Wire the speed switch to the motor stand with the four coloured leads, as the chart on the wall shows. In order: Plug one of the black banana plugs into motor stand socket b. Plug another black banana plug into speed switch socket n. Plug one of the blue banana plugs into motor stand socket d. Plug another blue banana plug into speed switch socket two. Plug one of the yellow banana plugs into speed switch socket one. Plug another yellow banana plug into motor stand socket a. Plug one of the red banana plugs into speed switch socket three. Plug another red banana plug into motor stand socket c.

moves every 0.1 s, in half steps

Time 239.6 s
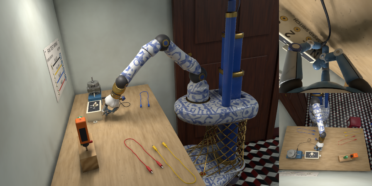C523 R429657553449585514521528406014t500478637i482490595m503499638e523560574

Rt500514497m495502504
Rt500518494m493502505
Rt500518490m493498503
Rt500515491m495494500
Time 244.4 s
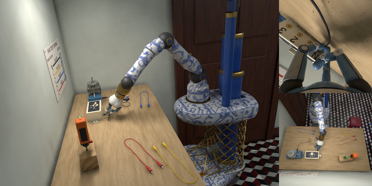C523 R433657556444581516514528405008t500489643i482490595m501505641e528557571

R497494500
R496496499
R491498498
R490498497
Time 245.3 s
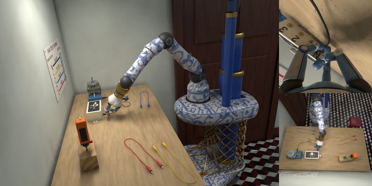C523 R432656556444581516514528405009t500489643i482490595m502506641e527557572

R491500495
R488500496
R485500496
R484500495
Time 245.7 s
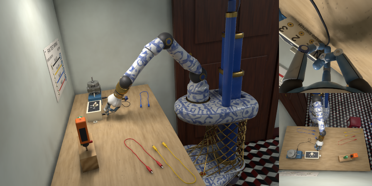C523 R431656556444581516514528405009t500489643i482490595m503505641e527558572

R486502495
R485500493
hold
hold
Rt500502496m494489499
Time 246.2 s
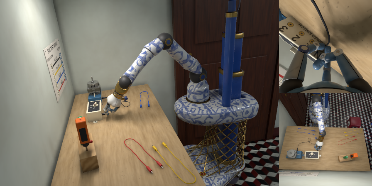C523 R431656556444582516514528405009t500490643i482490595m504506640e526558572

Rt500500497m493486498
Rt500499497
Rt500504495m492487499
Rt500510493m491487501
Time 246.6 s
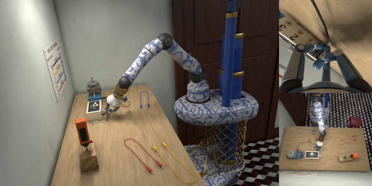C523 R430657555444582516514528405011t500485640i482490595m504503638e526558572

R496498499t500517490m490488503
R500498500
R503500500
R505500496
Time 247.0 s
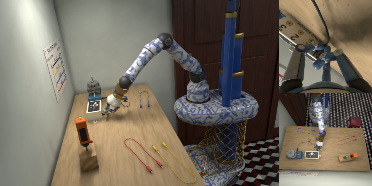C523 R431656555444581515515528405010t500487640i482490595m504504640e526558572

hold
R502500497
hold
hold
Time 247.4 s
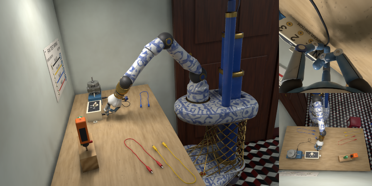C523 R431656555444581515514528405009t500487640i482490595m501504642e527557571

Rt500493501m499493497
Rt500482503m499489495
Rt500486499m499486493
R499500502t500486498m499488493
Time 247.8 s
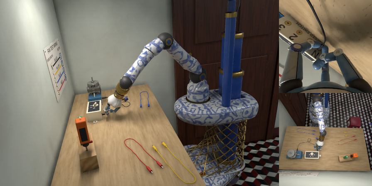C523 R431657554444581515515528405016t500474641i482490595m500498639e527558571

Rt500490499m500491495
Rt500494502m501493497
Rt500499502m502496500
Rm503498502
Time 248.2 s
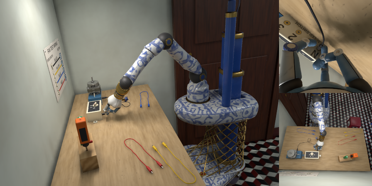C523 R431657554444581515515528405023t500465641i482490595m500497638e527558571

Rt500500501m503501502
Rt500500501m502503502
Rm500504501
Rm498503500
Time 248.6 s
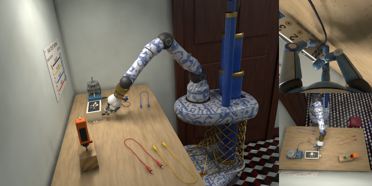C523 R431656555444581515515528405022t500466642i482490595m503501641e527557571

Rm496501499
R502498501m496499498
R523478503492510501500m498498499
R546454505480520500500m500496499
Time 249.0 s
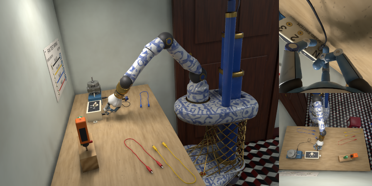C523 R433655555444582515512526404021t500466642i482490595m499501640e529556572

R551446509467534500500m501497500
R543458513458546498500m501499500
R533470513454552497500
R529476515454554497500t500501499m501501500
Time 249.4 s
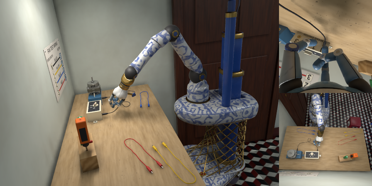C523 R442646557447584508482499402021t500466642i482490595m500499640e538548578

R525482514455554496500
R522486514456554494500
R521490516458556496500
R521490516461556495500
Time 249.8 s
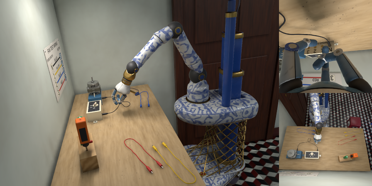C523 R447643560451587501446471421020t500467641i482490595m501500640e543545582

R522492514461556495500
R521494516462556494500
R522496517462558494500
R522496514463558492500
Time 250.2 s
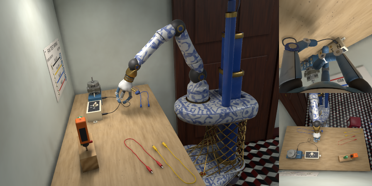C523 R452642563454589497419456461020t500467641i482490595m501500640e547543584

R522498514463558492500
R521498516466558492500
R522498517466558492500
R522498514467556490500
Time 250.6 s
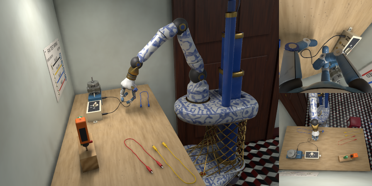C523 R457641566456590493410457510020t500467641i482490595m501500640e551541585

R522498514466558489500
R521500516467558487500
R521500516467558487500
R522500514468558486500
